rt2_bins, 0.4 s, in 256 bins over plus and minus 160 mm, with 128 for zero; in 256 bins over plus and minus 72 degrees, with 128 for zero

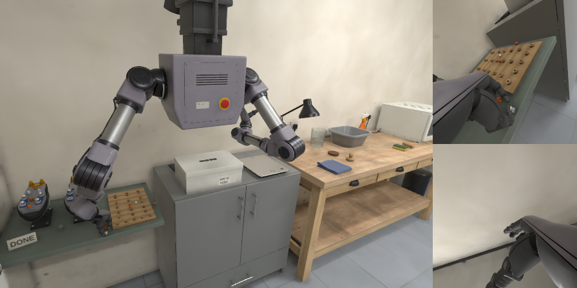R 237 -423 567, 2 -73 68, 82 40 41, 96, tips 15 -12 123, 26 105 124, 5 106 125, -16 106 122, -40 102 103. L 181 404 23, 0 0 -100, -86 51 0, 13, tips 15 -27 124, 22 -66 125, 5 -44 75, -11 -40 66, -27 -38 59. Base. Camera -886 402 813, 83 -44 -34, -46 -89 3

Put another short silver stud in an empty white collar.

0 128 128 128 128 128 128 0 128 128 128 128 128 128 128 128 128 128 128 128 128 128 128 128 128 125 128 128 128 229 129 126 128 128 131 128 128 128 128 128 128 128 128 128 128 128 128 128
